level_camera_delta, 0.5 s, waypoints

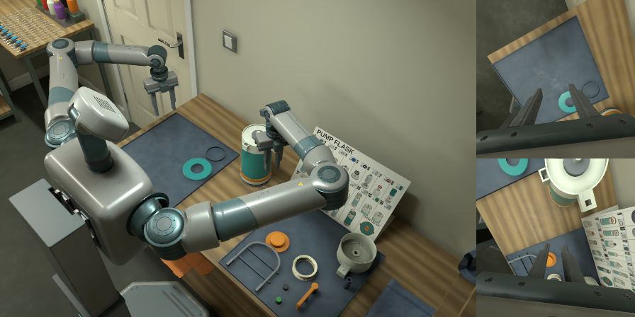R 138 1117 998, 0 100 1, 96 -1 29, 29. L -295 1136 1330, 0 100 0, 88 0 48, 64. Base. Camera 1393, 1 73 68, 100 -1 0

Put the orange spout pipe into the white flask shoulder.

R545574292499560501500 L501500499500500500500 B500500500
